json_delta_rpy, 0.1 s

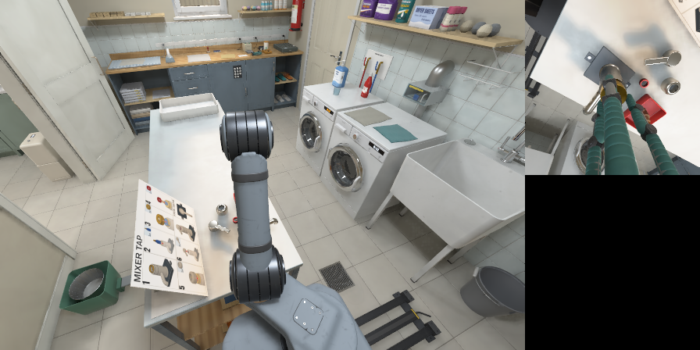R 480 15 1002, 0 0 -100, 14 99 0, 48. Base. Camera 18 140 1696, 68 -26 -69, -35 -94 0

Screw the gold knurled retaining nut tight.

{"arm": {"rotation": {"roll": 0.0, "pitch": 0.0, "yaw": 0.4}, "grip": 0.30}}
